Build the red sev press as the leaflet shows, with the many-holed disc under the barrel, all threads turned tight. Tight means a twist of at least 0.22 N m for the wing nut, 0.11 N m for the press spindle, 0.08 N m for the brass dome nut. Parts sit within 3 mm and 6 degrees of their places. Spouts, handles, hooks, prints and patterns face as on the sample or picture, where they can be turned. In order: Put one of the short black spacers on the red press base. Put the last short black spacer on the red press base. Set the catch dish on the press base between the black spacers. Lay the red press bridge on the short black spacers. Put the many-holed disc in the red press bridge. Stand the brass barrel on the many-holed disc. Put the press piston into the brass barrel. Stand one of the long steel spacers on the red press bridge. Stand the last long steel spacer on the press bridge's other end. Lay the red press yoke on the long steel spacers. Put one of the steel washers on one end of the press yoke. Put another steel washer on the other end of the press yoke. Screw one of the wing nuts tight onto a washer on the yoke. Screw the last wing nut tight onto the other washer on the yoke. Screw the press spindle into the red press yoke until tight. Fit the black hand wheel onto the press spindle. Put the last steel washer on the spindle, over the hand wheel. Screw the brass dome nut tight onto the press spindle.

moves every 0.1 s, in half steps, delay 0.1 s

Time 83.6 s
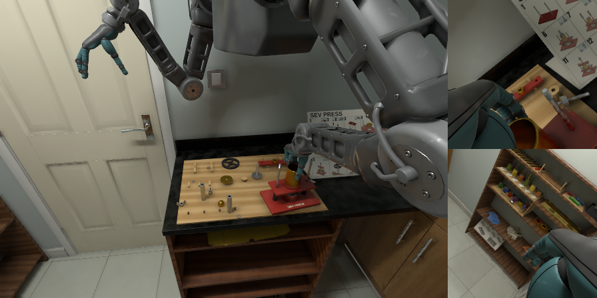C530 R401535425500600499406500465096t515488623i521606624m504606625r487607622e460558474 L561617401501600501501501400057t515491625i524419626m506419626r490457555e555532294

Lr500501505
Lt500499500r500501506
Li499500500
Lt500499500r500501504
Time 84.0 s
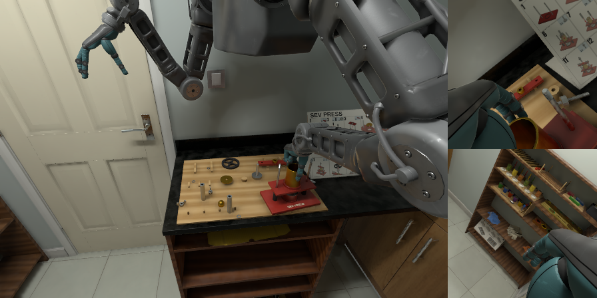C530 R401535425500600499406500465096t515488623i521606624m504606625r487607622e460558474 L561617401501600501501501400064t515493625i524414626m506414626r490459563e555532294

hold
Lr500500501
L500498500
L500484500
L500466500
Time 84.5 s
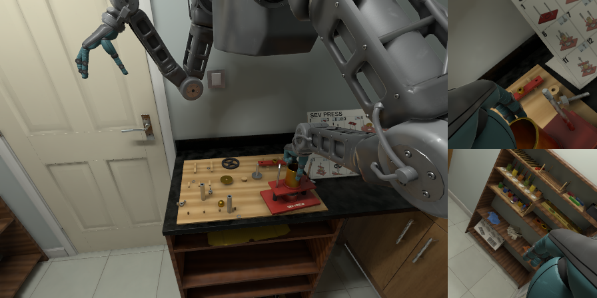C530 R401535425500600499406500465096t515488623i521606624m504606625r487607622e460558474 L561617401500600501501501400063t515492625i523414626m506414626r490460566e555532294

L499438501
L497420505t500495500i500504500m500506500
L483426523t500489500i500511500m500512500
L469448544t500489500m500513500e486532521
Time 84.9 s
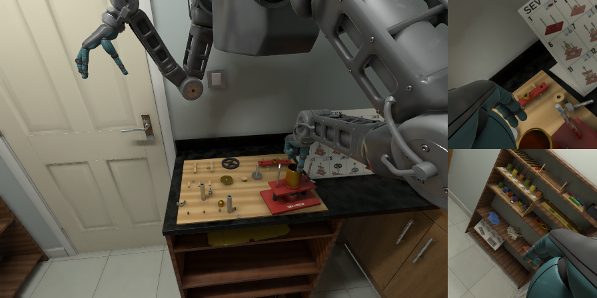C530 R401535425500600499406500465096t515488623i521606624m504606625r487607622e460558474 L560604402501600501501501400058t515490625i523416626m506418626r490460566e557529292

L451482565t500490499i500512499m500512499
L442510576t500490499i500506499m500506499
L439538576499500499500t500497500i500506500m500504500
L444554572t500498500i500504500m500502500
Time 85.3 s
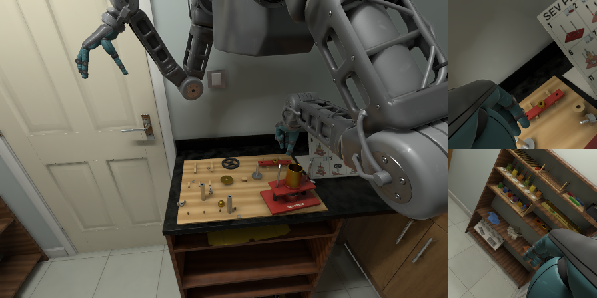C530 R401535425500600500406500465096t515488623i521606624m504606625r487607622e460558474 L550602415500600501501501400031t515476624i523429625m506431625r490460566e550543303

L448566565t500498500
L451572563t500494499m500504499r500500499
L454574560500500500500t500498500m501500500r499500500
L456570556t500493499i500504500m500503499r500500499
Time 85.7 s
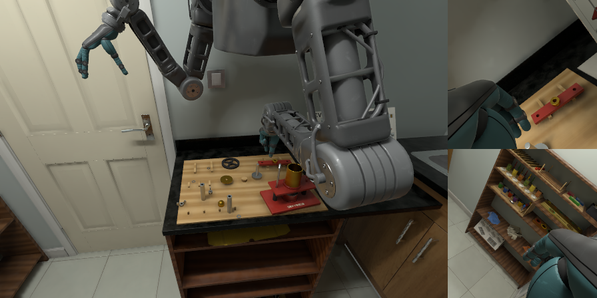C530 R401535425500600500406500465096t515488623i521606624m504606625r487607622e460558474 L540616428501600500501500400024t515473624i523433625m506434625r490460566e542554317

L467552544t500501500i501500500m500498500r500500501
L477534529i500499500
L489516512t500503501
L498506504
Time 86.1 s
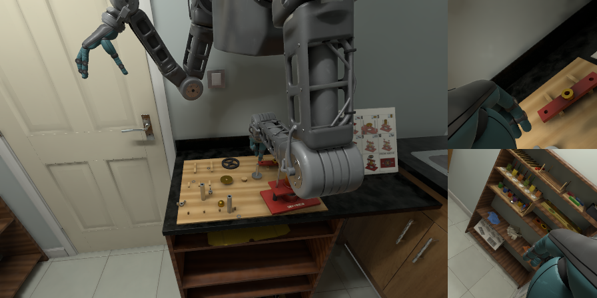C530 R401535425500600500406500465096t515488623i521606624m504606625r487607622e460558474 L533626436501600500501500400025t515473624i524433625m506433625r490460566e538557325

hold
hold
hold
hold
L500508500
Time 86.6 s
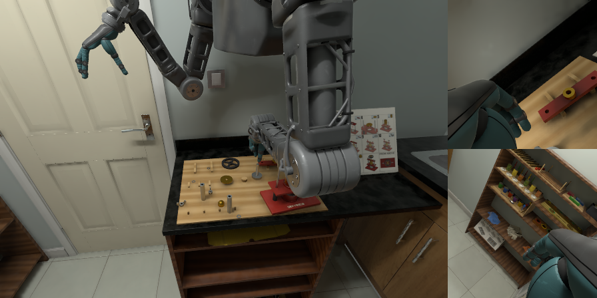C530 R401535425500600499406500465096t515488623i521606624m504606625r487607622e460558474 L533626436500600500501500400026t515473624i523433625m506432625r490460567e538557325

L500520500
L499534499
L500542500t500494500i500504500m500504500e490504509
L500536500
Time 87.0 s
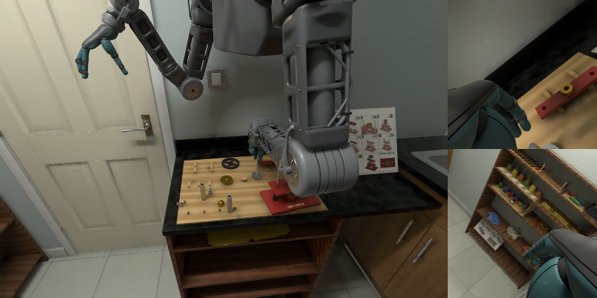C530 R401535425500600499406500465096t515488623i521606624m504606625r487607622e460558474 L533632436501600500501500400024t515472624i523434625m506433625r490460567e537558326

L500522500t500495500i500504500m500504500
L500508500t500495500i500504500m500504500
Lt500496500i500504500m500504500
Lt500496500i500504500m500505500
